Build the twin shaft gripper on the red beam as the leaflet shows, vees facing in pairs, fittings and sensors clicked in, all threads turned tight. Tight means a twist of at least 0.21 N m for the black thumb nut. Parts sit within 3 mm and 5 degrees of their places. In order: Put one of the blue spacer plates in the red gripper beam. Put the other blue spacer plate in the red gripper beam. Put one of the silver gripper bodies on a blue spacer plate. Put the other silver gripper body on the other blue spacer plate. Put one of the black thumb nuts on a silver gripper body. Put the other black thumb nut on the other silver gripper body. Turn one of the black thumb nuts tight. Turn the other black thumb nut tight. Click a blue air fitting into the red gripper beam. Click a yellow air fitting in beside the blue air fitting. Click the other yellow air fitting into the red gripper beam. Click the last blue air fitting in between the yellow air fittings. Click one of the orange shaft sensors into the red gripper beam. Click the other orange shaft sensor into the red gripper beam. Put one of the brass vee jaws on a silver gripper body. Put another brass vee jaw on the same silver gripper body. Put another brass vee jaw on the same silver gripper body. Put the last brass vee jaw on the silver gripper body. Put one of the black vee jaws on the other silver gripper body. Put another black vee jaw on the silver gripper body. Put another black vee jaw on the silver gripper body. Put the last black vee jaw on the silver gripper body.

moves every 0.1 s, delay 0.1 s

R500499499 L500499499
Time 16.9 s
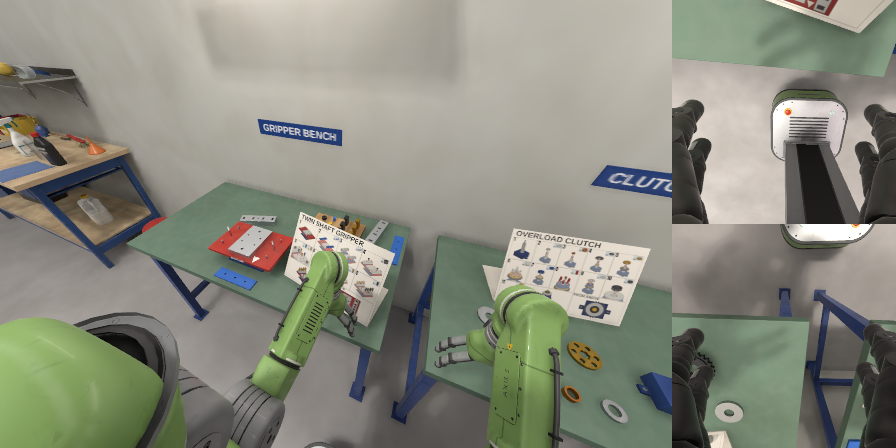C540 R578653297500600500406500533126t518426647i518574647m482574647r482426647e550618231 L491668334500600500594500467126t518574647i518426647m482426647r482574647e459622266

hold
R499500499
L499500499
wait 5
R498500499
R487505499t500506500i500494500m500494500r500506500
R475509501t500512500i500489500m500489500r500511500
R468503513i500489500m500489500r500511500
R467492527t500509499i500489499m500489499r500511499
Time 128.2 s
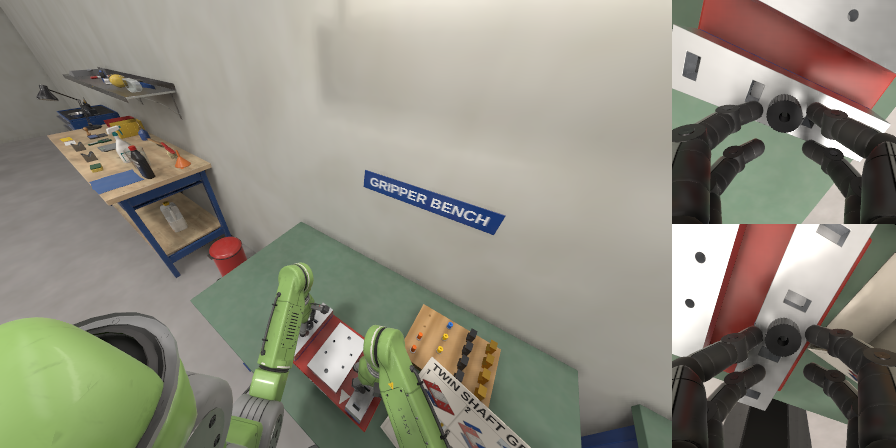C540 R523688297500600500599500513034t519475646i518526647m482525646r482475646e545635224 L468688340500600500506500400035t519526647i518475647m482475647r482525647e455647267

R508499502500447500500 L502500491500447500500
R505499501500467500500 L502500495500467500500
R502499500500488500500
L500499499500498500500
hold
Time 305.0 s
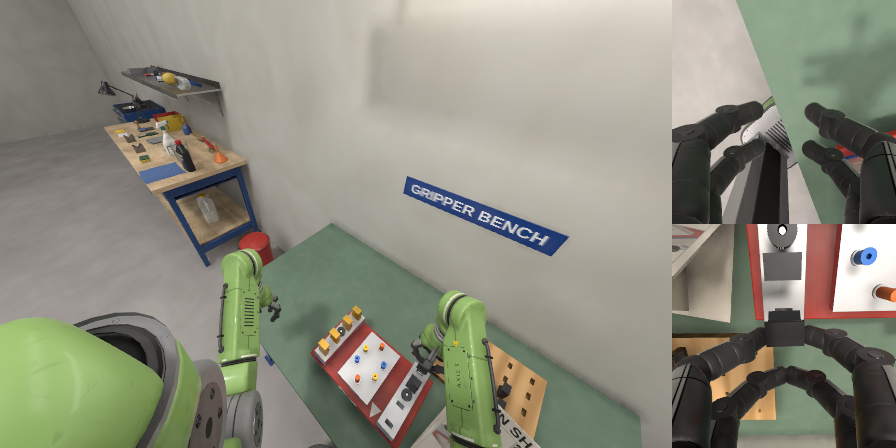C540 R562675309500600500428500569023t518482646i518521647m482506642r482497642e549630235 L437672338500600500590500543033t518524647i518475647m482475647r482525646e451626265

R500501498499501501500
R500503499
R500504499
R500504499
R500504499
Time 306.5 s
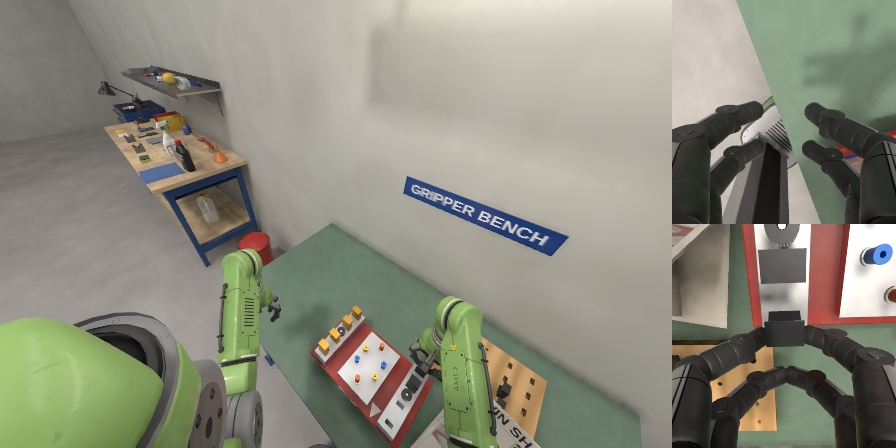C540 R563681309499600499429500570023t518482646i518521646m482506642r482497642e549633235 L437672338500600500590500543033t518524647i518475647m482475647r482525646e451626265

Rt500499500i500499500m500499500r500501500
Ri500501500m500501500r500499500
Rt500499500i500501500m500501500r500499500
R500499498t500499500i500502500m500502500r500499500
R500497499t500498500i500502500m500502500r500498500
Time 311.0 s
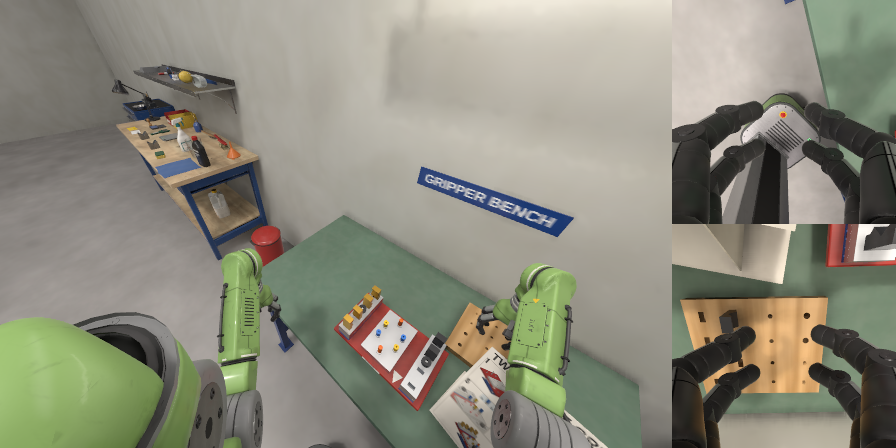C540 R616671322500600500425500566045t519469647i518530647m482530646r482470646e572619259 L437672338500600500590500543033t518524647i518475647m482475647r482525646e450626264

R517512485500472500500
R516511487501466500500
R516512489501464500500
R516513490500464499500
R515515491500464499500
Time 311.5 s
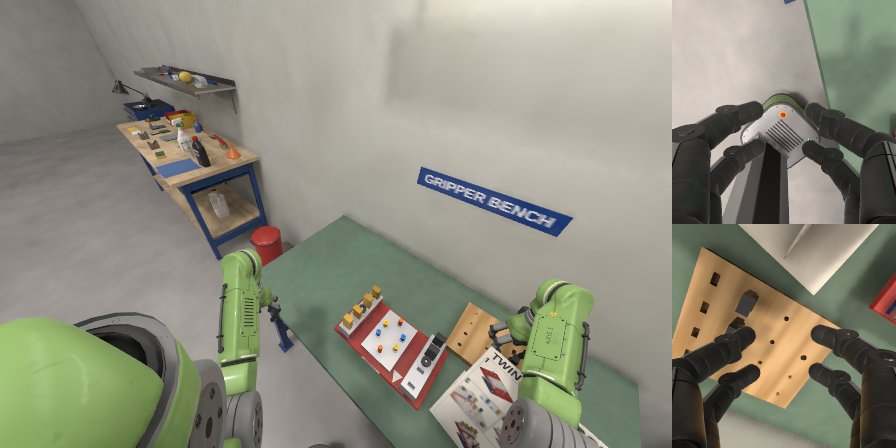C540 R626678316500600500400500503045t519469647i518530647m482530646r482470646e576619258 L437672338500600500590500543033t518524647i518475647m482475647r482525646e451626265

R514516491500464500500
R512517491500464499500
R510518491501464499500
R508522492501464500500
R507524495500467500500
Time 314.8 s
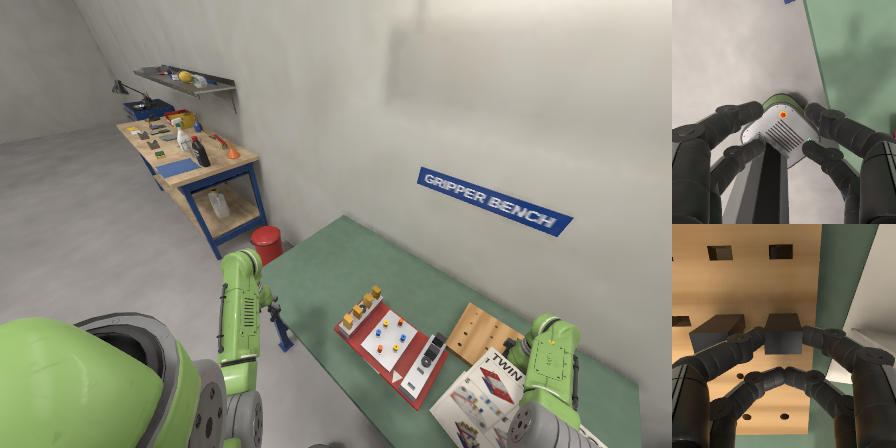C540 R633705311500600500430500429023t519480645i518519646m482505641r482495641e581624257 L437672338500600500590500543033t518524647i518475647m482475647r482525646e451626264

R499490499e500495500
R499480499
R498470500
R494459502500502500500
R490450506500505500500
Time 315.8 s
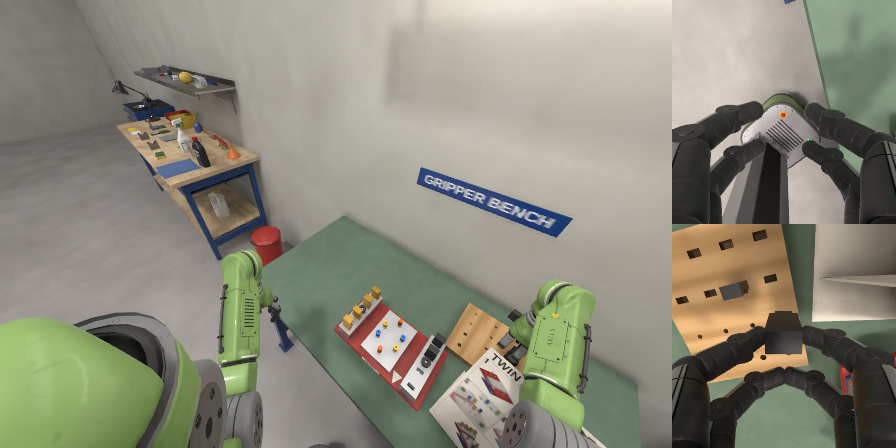C540 R618670320501600501410501457023t519481645i518520646m482505641r482495641e572616258 L437673338500600500590500543033t518524647i518475647m482475647r482525646e451627264

R456472523499525501500
R453475520500525501500
R451477516500526500500
R448482506500526500500
R447485496500525501500
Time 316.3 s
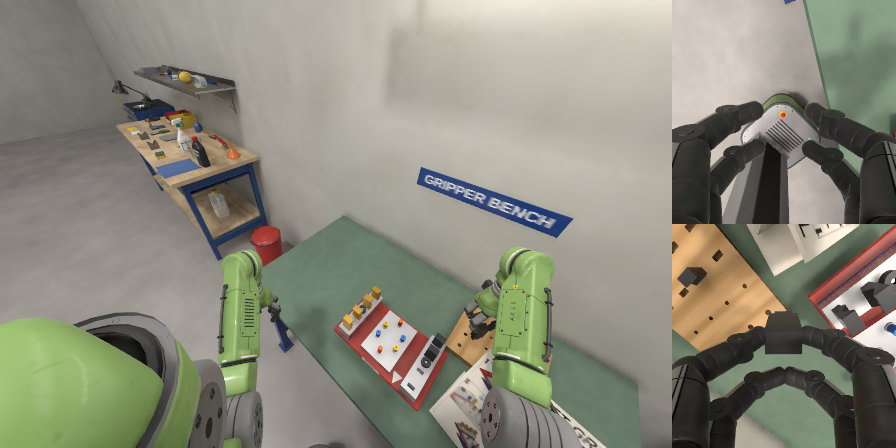C540 R596658329501600500400501498023t519481645i518520646m482505641r482495641e563614260 L437673338500600500590500543033t518524647i518475647m482475647r482525646e451626264

R448491484500525501500
R451496474499525501500
R456501466499525501500
R460506462499525501500
R462512460499525501500e484512460
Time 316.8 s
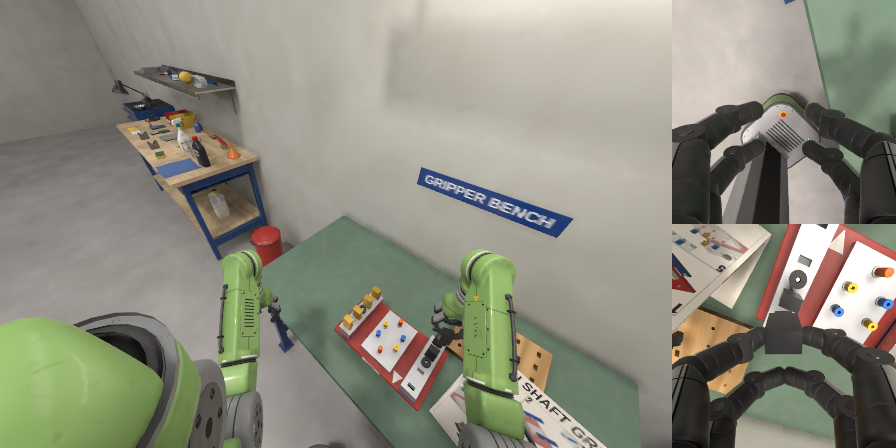C540 R568656316501600501412500548023t519481645i518520646m482505641r482495641e551621245 L437673338500600500590500543033t518524647i518475647m482475647r482525646e451626264

R465518461499522501500e487512460
R470527466499516501500e490512462
R476535473499510501500
R486534484499505501500
R495528493
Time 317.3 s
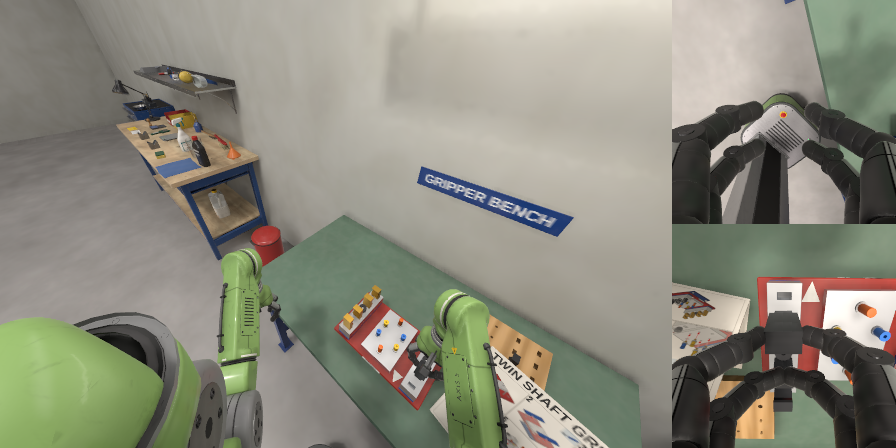C540 R554670301500600500428500569023t519481645i518520646m482505641r482495641e547629227 L438672339500600500590500543033t518524647i518475647m482475647r482525646e451626265

R499516498
hold
hold
hold
hold
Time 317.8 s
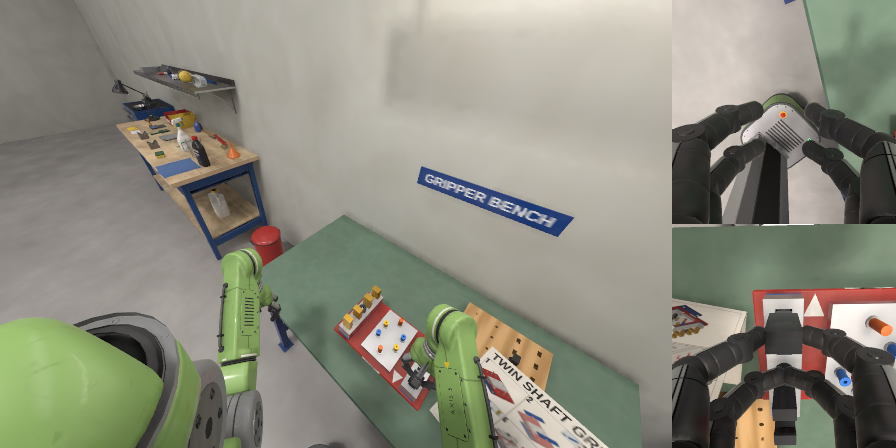C540 R553675300500600500428500569023t519481645i518520646m482505641r482495641e547631226 L437672338500600500590500543033t518524647i518475647m482475647r482525646e451626264

hold
R501499499
hold
R501499498
R500499498
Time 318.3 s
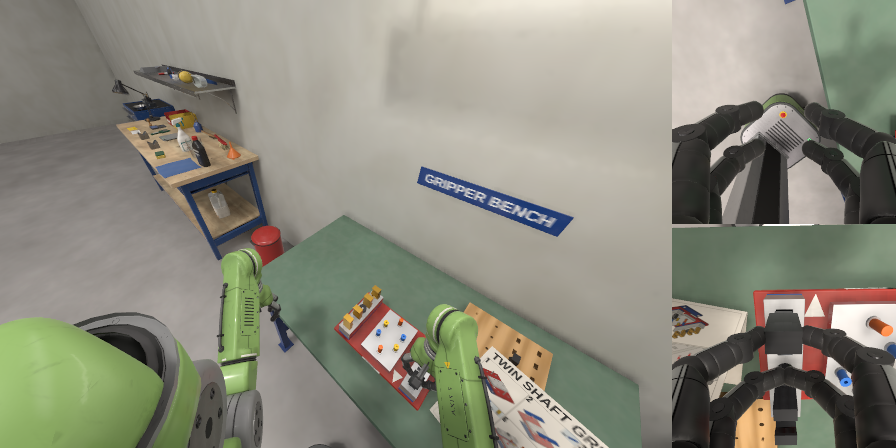C540 R554675300500600500428500569023t519481645i518520646m482505641r482495641e547631226 L437672339500600500590500543033t518524647i518475647m482475647r482525646e451626265

hold
hold
R500500499
R499502500
R499503501501499500500
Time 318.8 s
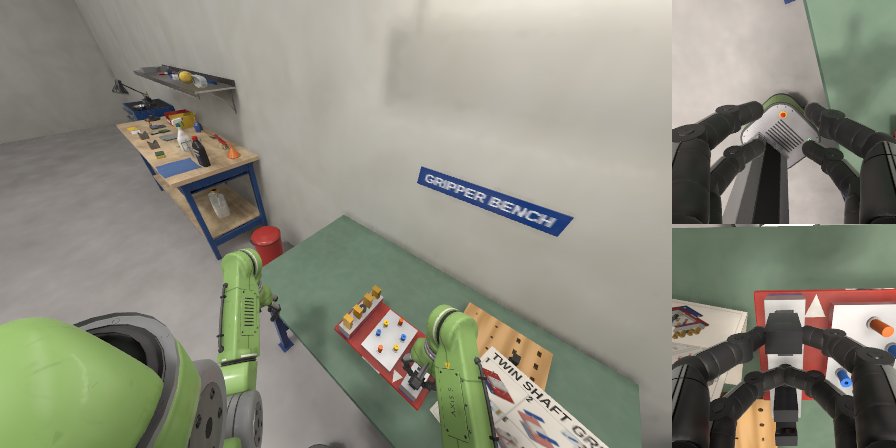C540 R553675300500600500428500569023t519481645i518520646m482505641r482495641e547631226 L437672339500600500590500543033t518524647i518475647m482475647r482525646e451626265

R500504500
R500504499e500500499
R500504498e500499499
R500504499e500500499
R500504499
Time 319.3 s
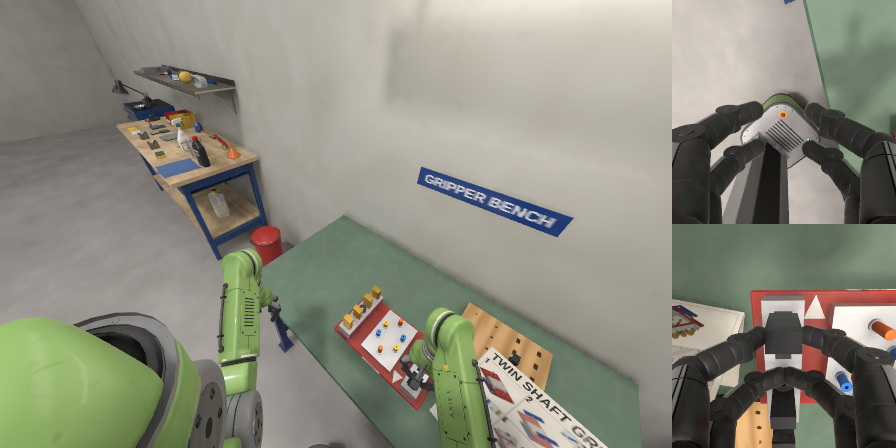C540 R553679301500600500427500569023t519481645i518520646m482505641r482495641e547632225 L437672339500600500590500543033t518524647i518475647m482475647r482525646e451626265

R500504499
R500504499
R500503499
R500504499
R500503498
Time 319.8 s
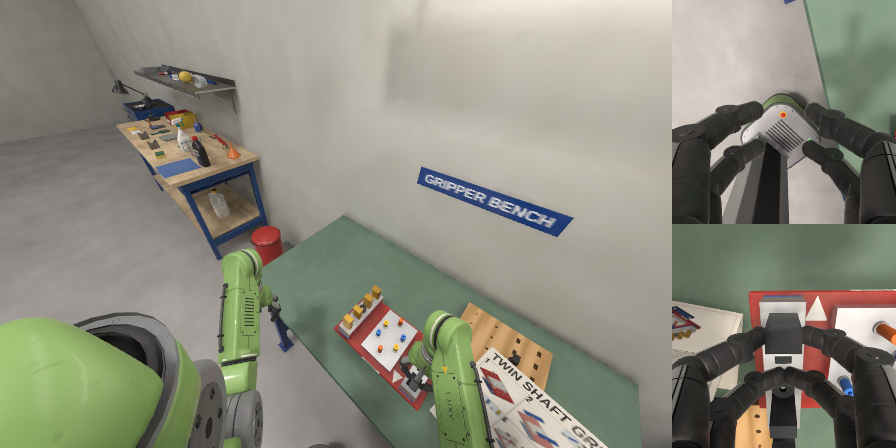C540 R553681301500600500427500569023t519481645i518519646m482505641r482495641e546633225 L437672339500600500590500543033t518524647i518475647m482475647r482525646e451626265

hold
Ri501458475
Ri501457475
Ri501458475
R500499499i501458475
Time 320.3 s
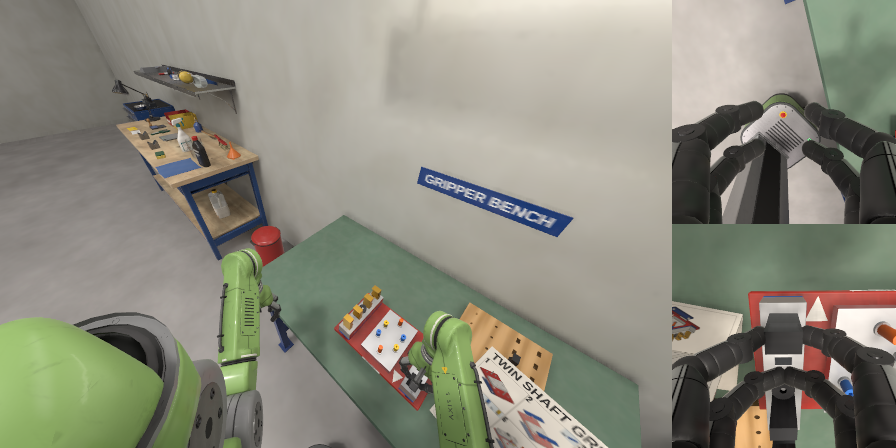C540 R553681301500600500427500569023t519481645i518520646m482505641r482495641e547633225 L437672339500600500590500543033t518524647i518475647m482475647r482525646e451626265

Ri501458475
Ri501458475
Rt499530485i501458475
R500500499t499519492i501472487m500484491r500516491
R500501499500501500500t500503499i500495499m500497499r500503499
R500501498t501499500i500501500m500501500r500499500
Rt501499500i500501500m500502500r500498500
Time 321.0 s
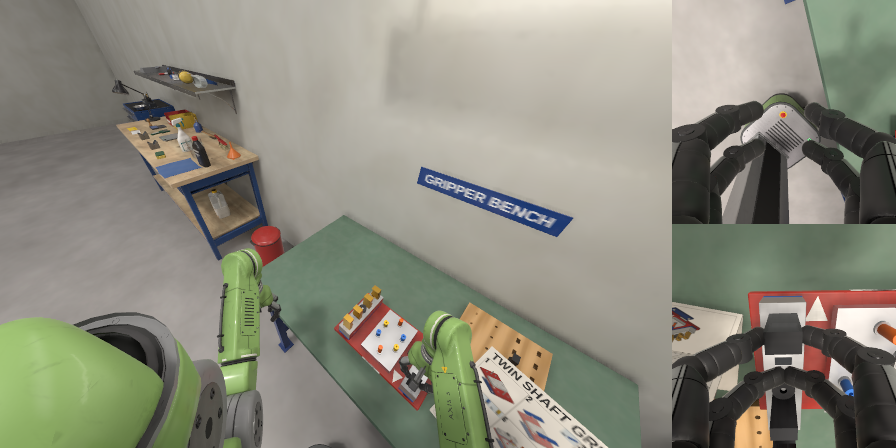C540 R553681301500600500428500569027t519479646i518522646m482507642r482493642e547633225 L438672339500600500590500543033t518524647i518475647m482475647r482525646e451626265

Rt500499500i500501500m500503500r500498500
R500500499t500498500i500502500r500497500
R500495499t500492500i500507500m500513502r500487502
R500484499t500489501i500509500m500518504r500482504
R504474502500501500500t500493501i500506500m500517504r500483504
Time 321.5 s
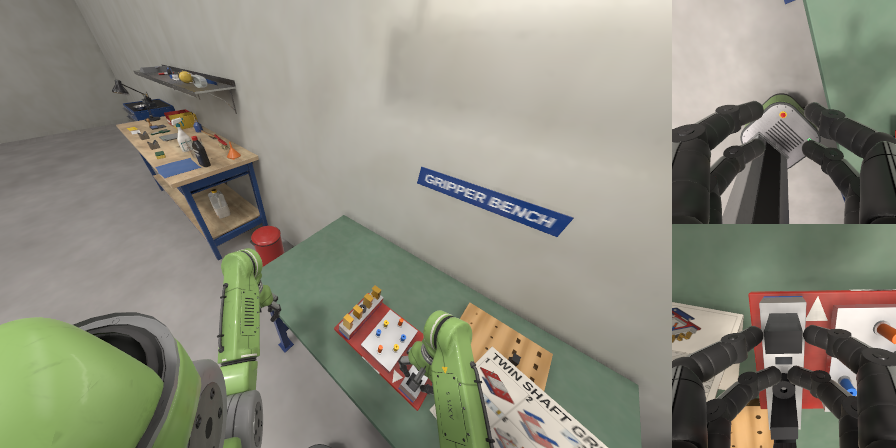C540 R553677301500600500428500569043t519470646i518529646m482520644r482480644e547632225 L437672339500600500590500543033t518524647i518475647m482475647r482525646e451626265

R513467511500503500500t499498500m500512503r500488503
R524469521500507500500
R533481530500513500500m500504501r500496501
R539494535500519500500t500501500
R540501536500523500500
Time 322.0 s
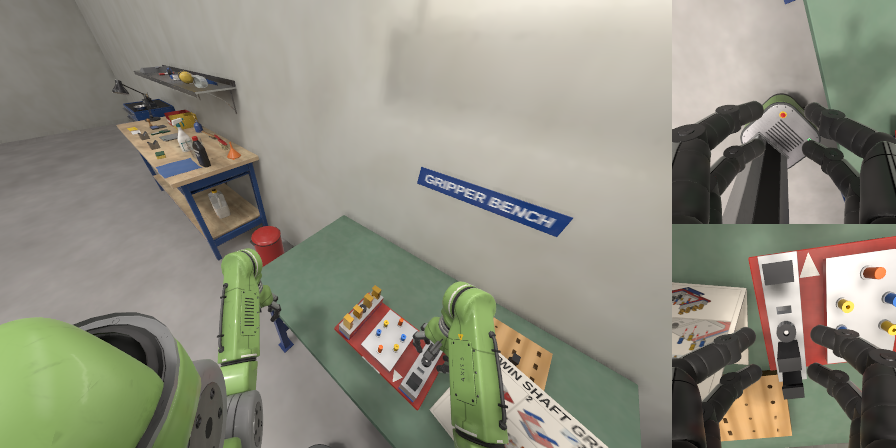C540 R567667313499600500442500582044t518470646i518530646m482529647r482471647e551626241 L438672339500600500590500543033t518524647i518475647m482475647r482525646e451626265

R541505535500524499500
R543508532501525499500
R545509527501525499500
R547510522501525499500
R550511515501525499500
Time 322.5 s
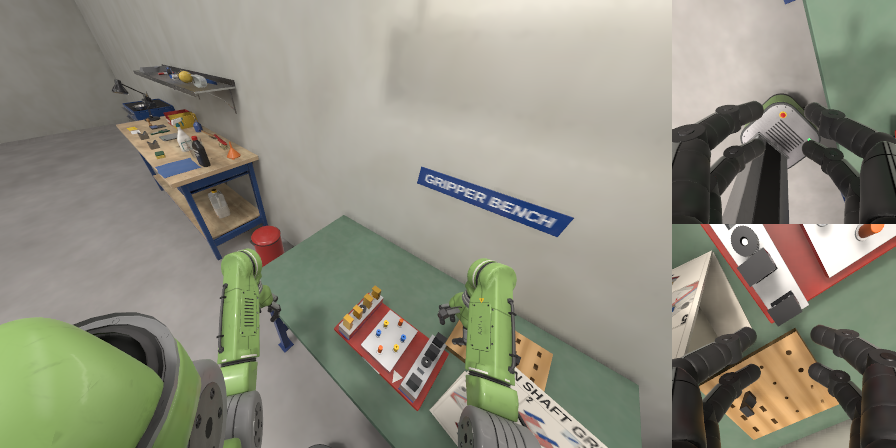C540 R591671330499600499485501599044t518470646i518530646m482529647r482470647e562626261 L437672338500600500590500543033t518524647i518475647m482475647r482525646e451626264

R552511508502525499500e525496515
R553511500502525499500
R552511492501525499500
R552510486501525499500
R550511480501525499500
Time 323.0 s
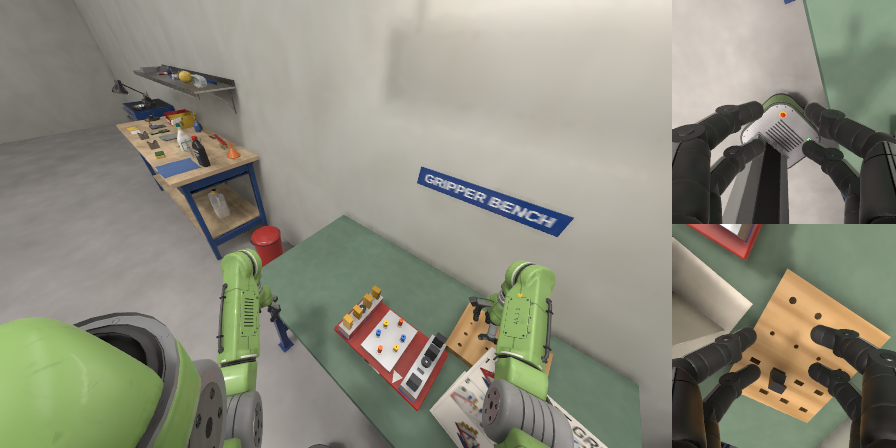C540 R619677329499600499531501595044t518470646i518530646m482530647r482470647e576623266 L437672338500600500590500543033t518524647i518475647m482475647r482525646e451626264

R548512478501525499500
R547515477501525499500
R545519478500523499500
R540527480500517499500
R532533484501511499500
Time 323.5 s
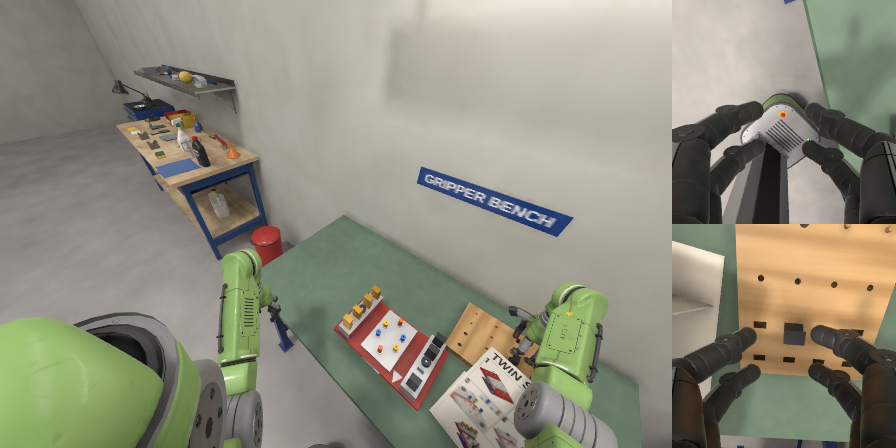C540 R644687318499600499567501574044t518470646i518530646m482530647r482470647e589622264 L437672338500600500590500543033t518524647i518475647m482475647r482525646e451626264

R519535489501506499500
R508529495
R502515498
R499504499
hold
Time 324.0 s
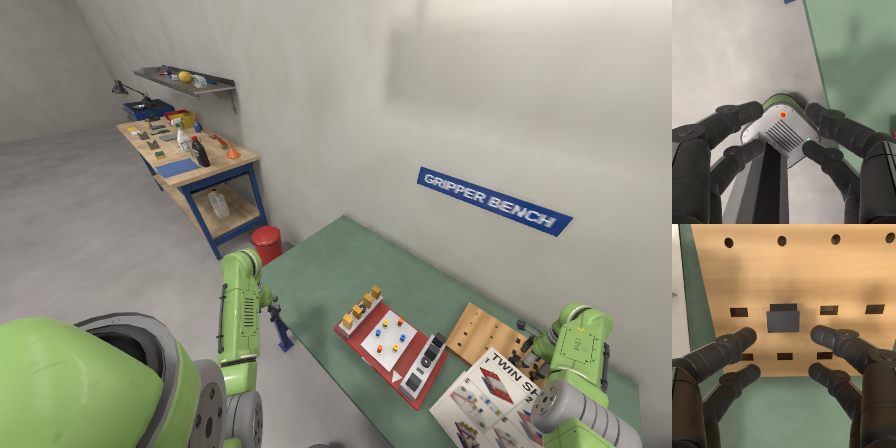C540 R650699315500600500571500571044t518470646i518530646m482530647r482470647e593620264 L437672338500600500590500543033t518524647i518475647m482475647r482525646e451626264

hold
hold
hold
R499499500
hold
R498499500
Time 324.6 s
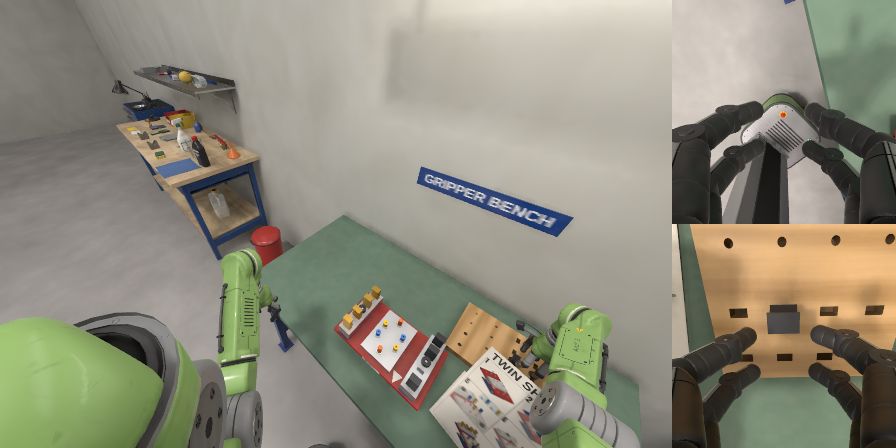C540 R650699315500600500571500571044t518470646i518530646m482530647r482470647e593621264 L437672338500600500590500543033t518524647i518475647m482475647r482525646e451626264

hold
hold
R500507499t500501500i500499500m500498500r500502500
R500515498t500506500i500493500m500493500r500507500
R500515498t500511500i500488500m500488500r500512500
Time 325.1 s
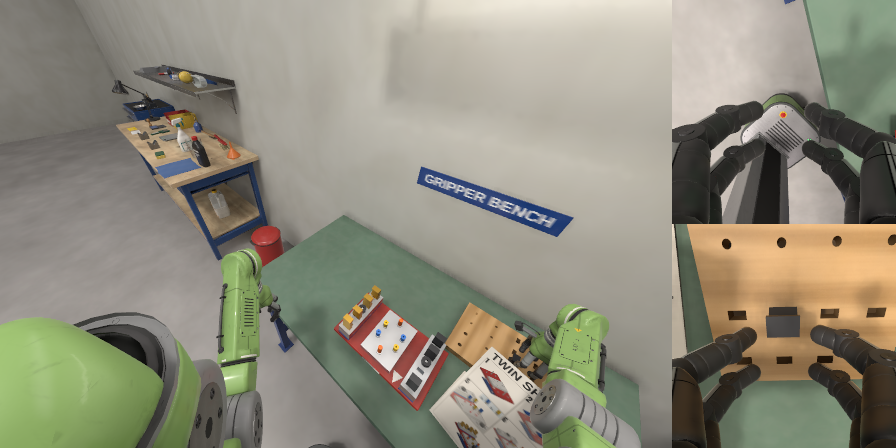C540 R650703315500600500571500571041t518472646i518529646m482528647r482472647e594620265 L437672338500600500590500543033t518524647i518475647m482475647r482525646e451626264

R499510499t500511500i500488500m500488500r500512500
R499505499500501499500t500508500m500492500r500508500
Rt500507497i500489496m500489496r500511496
Rt500519491i500473487m500476487r500525487
Rt500529484i500460475m500464476r500536476
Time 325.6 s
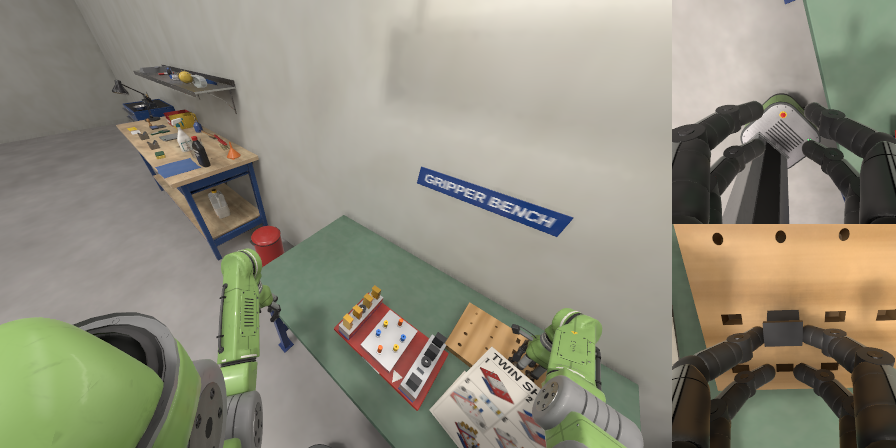C540 R650706315500600500571500570024t518480646i518520646m482506641r482494641e595619266 L437672338500600500590500543033t518524647i518475647m482475647r482525646e451626264

Ri500460476m500471481r500529481
Rt500531485i500458475m500473484r500526484
Rm500474485
R499498499500499500500
R499497499
R499496499
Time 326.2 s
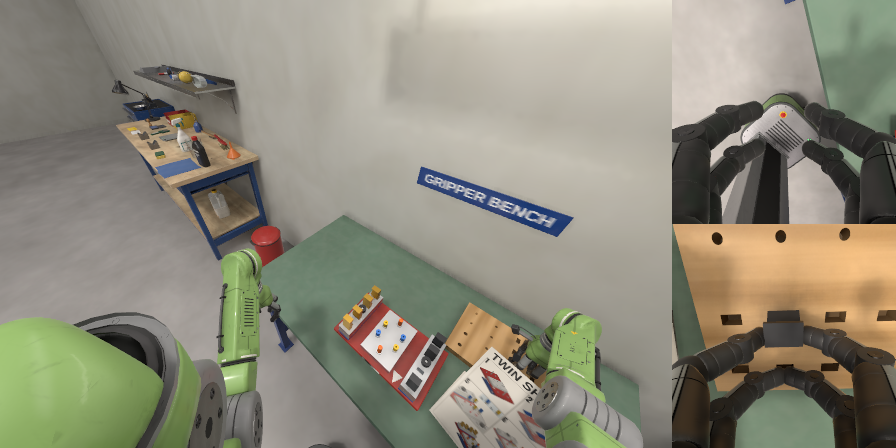C540 R650706315500600500571500571023t518481646i518520646m482505641r482495641e595619266 L437672338500600500590500543033t518524647i518475647m482475647r482525646e451626264

R499493499
R499490499
R499481499
R498471499
R494460501500498500500
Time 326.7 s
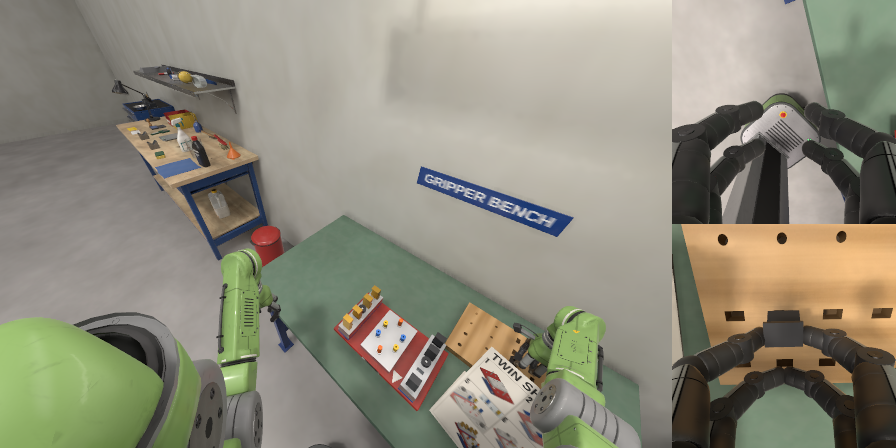C540 R649700315500600500571500571023t518481646i518520646m482505641r482495641e592621264 L437672338500600500590500543033t518524647i518475647m482475647r482525646e450626264

R489452502500495500500
R482449504500489500500
R475451506500482501500
R468456508499478501500
R462461510499476501500
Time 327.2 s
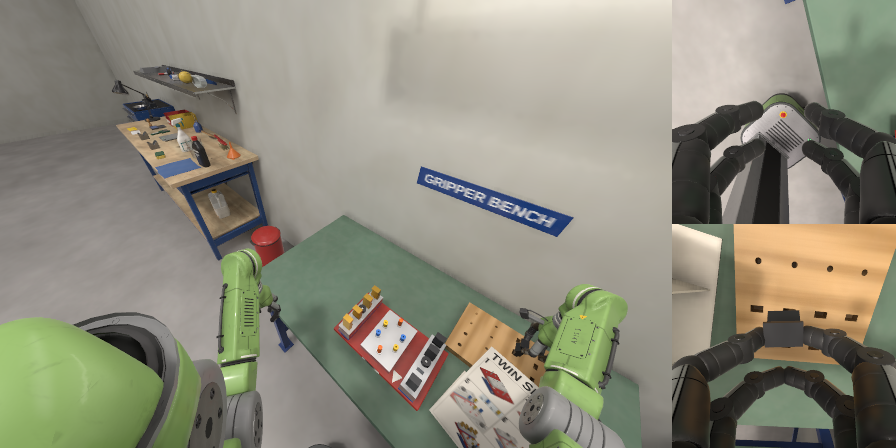C540 R639673318501600501551499586023t518481646i518520646m482505641r482495641e585622263 L437672338500600500590500543033t518524647i518475647m482475647r482525646e451626264

R457467511499474501500
R454471511499474501500
R452475510499474501500
R450478507499474501500
R448483502499474501500
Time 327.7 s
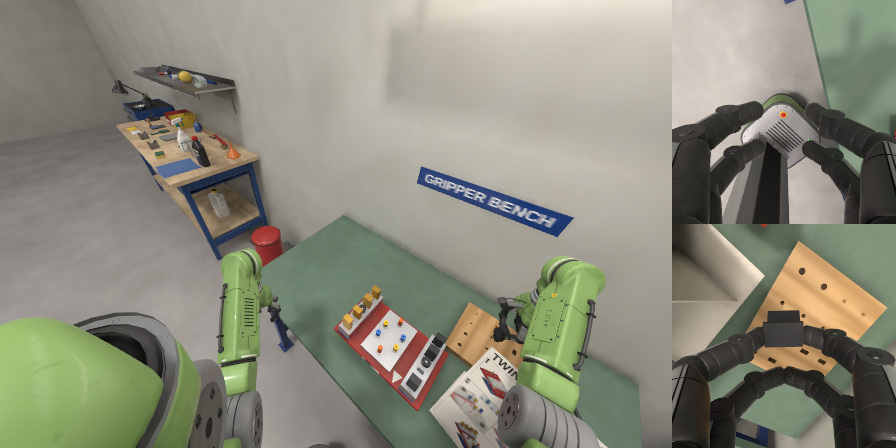C540 R615658323501600501505499600023t518481646i518520646m482505641r482495641e573618262 L437672338500600500590500543033t518524647i518475647m482475647r482525646e451626264

R446487498500474501500
R446491493500474501500
R447495489499474501500
R448501485499474501500
R449506481499474501500
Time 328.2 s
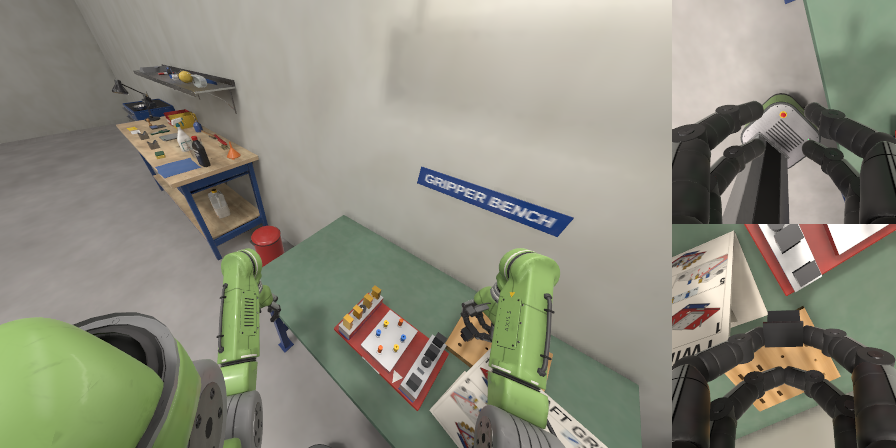C540 R589654321501600501463499593023t518481646i518520646m482505641r482495641e559618252 L437672338500600500590500543033t518524647i518475647m482475647r482525646e451626264

R451512480499475501500
R454518480499478501500
R462528483499483501500e485504473 Le500501501
R471536487499489501500e490507478
R483534492e495514487 Le500502501
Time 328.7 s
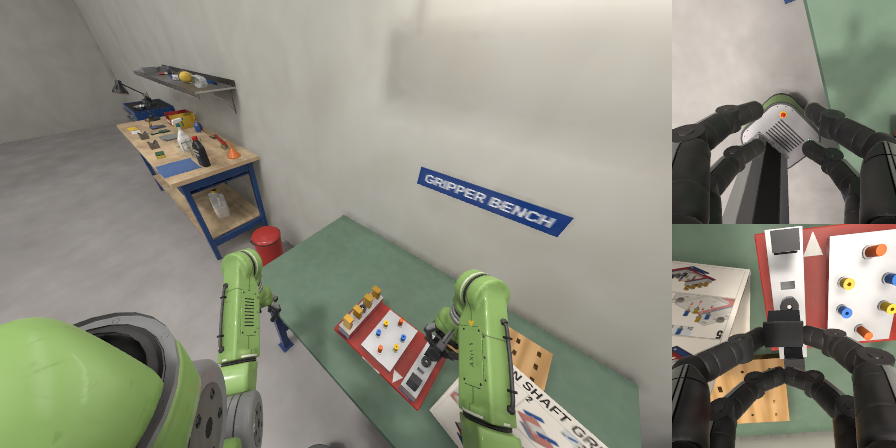C540 R566666312501600500430500572023t518481646i518520646m482505641r482495641e550624238 L437673338500600500590500543033t518524647i518475647m482475647r482525646e451628265

R494528496
R499514499
hold
hold
R500499498
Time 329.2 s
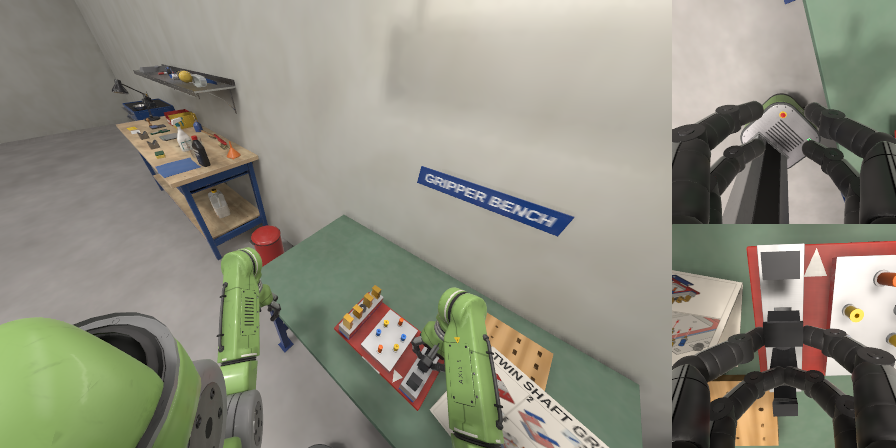C540 R563674310500600500429500570023t518481646i518520646m482505641r482495641e549626236 L437671338500600500590500543033t518524647i518475647m482475647r482525646e451626265

hold
hold
hold
R501499499
hold
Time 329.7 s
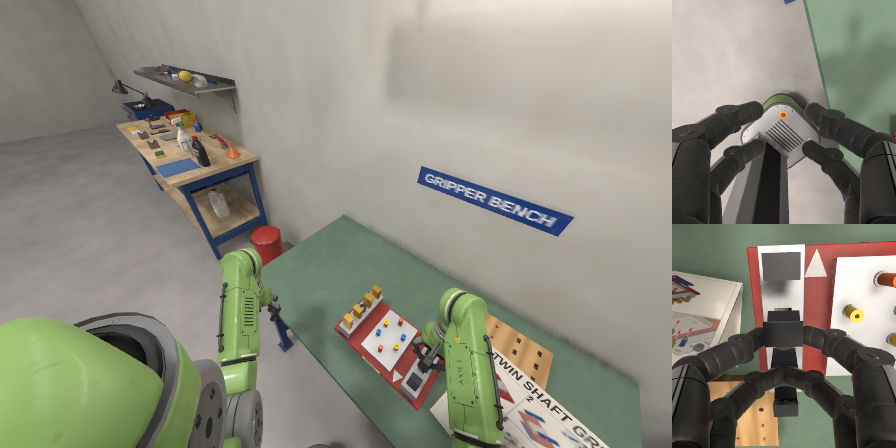C540 R563674310500600500429500570023t518481646i518520646m482505641r482495641e549627236 L437671338500600500590500543033t518524647i518475647m482475647r482525646e451626265

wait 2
R500500498
R499502498
R499503498
R500503498
R500504499
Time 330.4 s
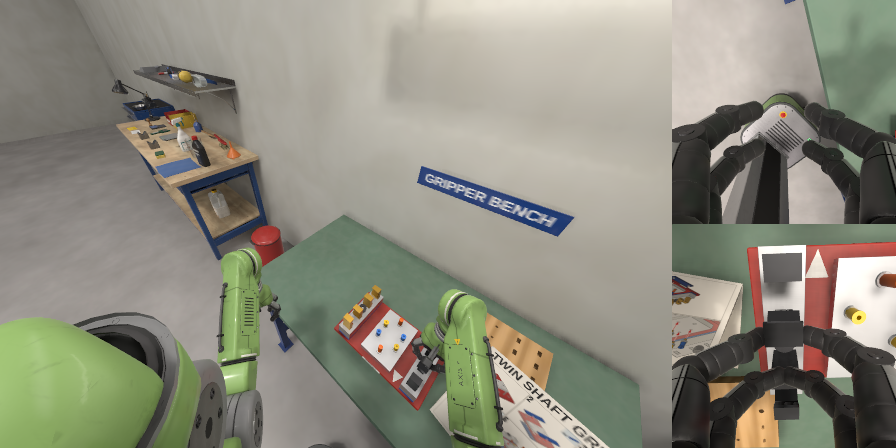C540 R563676310500600500429500570023t518481646i518520646m482505641r482495641e549627235 L437671338500600500590500543033t518524647i518475647m482475647r482525646e451626265

R500504499
R500504499
R500504498
R500504498
R500504499
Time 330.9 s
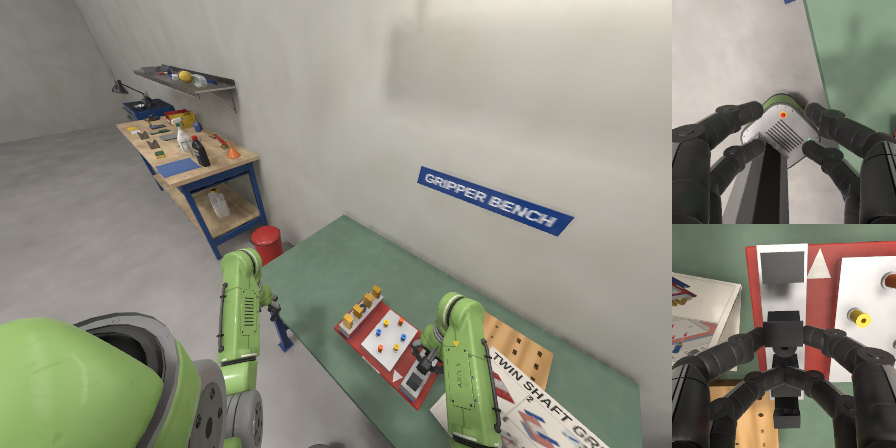C540 R563678310500600500429500570023t518481646i518520646m482505641r482495641e549629235 L437671338500600500590500543033t518524647i518475647m482475647r482525646e451626265

R500504499
R500504499
R500503499
hold
hold
